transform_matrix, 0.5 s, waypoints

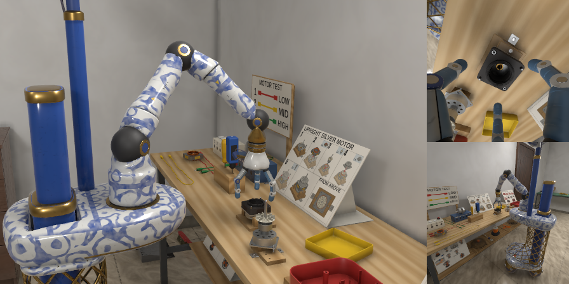R 481 19 113, -1 0 -100, 100 -4 -1, 111, tips 0 -64 147, 55 31 147, -55 32 147. Base. Camera -176 -1250 656, 36 90 -25, 93 -37 0
matrix: 0.042 0.999 -0.010 0.481 0.999 -0.042 0.003 0.019 0.003 -0.010 -1.000 0.113; gripper: 0.111; thumb: 0.000 -0.064 0.147; index: 0.055 0.031 0.147; middle: -0.055 0.032 0.147
base: 0.000 0.000 0.000

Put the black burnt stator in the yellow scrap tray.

matrix: 0.042 0.999 0.010 0.481 0.999 -0.042 -0.001 0.020 -0.001 0.010 -1.000 0.096; gripper: 0.107; thumb: 0.000 -0.061 0.147; index: 0.052 0.030 0.147; middle: -0.052 0.030 0.147
